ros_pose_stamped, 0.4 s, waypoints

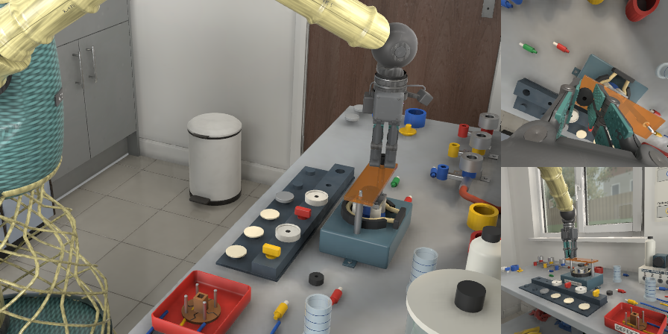R 932 -232 158, 1 0 -100, -20 -98 0, 24. Camera 680 -1482 747, -1 90 -45, 100 2 1
pose: {position: {x: 0.9322, y: -0.2317, z: 0.1584}, orientation: {x: -0.995, y: 0.100, z: -0.004, w: 0.001}}
gripper: {position: 0.0239}

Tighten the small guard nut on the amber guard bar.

pose: {position: {x: 0.9324, y: -0.2320, z: 0.1590}, orientation: {x: -0.862, y: 0.507, z: -0.001, w: 0.001}}
gripper: {position: 0.0181}
